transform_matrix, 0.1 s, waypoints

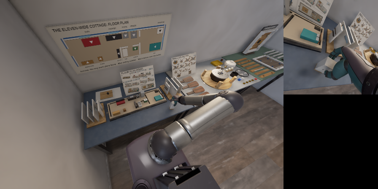R 413 -398 96, 0 0 -100, 93 -36 0, 47, tips 15 16 124, 23 78 125, 7 78 125, -10 40 66, -21 39 59. Base. Camera 12 123 944, 58 -22 -78, -36 -93 0
matrix: 0.356 0.934 0.004 0.413 0.934 -0.356 0.003 -0.398 0.004 0.003 -1.000 0.096; gripper: 0.047; thumb: 0.015 0.016 0.124; index: 0.023 0.078 0.125; middle: 0.007 0.078 0.125; ring: -0.010 0.040 0.066; little: -0.021 0.039 0.059
base: 0.000 0.000 0.000

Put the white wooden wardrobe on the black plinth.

matrix: 0.356 0.934 0.005 0.413 0.934 -0.356 0.002 -0.398 0.004 0.004 -1.000 0.094; gripper: 0.038; thumb: 0.016 0.025 0.123; index: 0.023 0.073 0.125; middle: 0.007 0.073 0.124; ring: -0.010 0.040 0.065; little: -0.021 0.040 0.058
base: 0.001 0.000 -0.001
